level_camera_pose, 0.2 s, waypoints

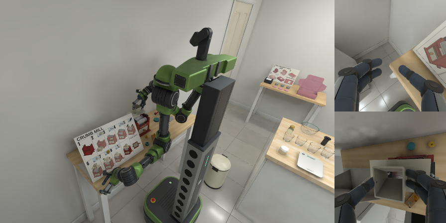R -165 740 1182, -37 92 -13, 57 33 75, 54, tips 0 -34 144, 12 37 146, -12 37 147. L -267 935 604, -63 77 -12, -19 0 98, 32, tips 0 25 145, 12 -24 146, -12 -24 147. Base. Camera 981, 6 53 84, 99 -11 0
R459685546463592487557533575054t500500500i500500500m500500500 L433734401437577488481500598032t500500500i500500500m500500500 B500500500

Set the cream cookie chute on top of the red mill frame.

R464689549463592486555534576039t500524494i500477495m500476495
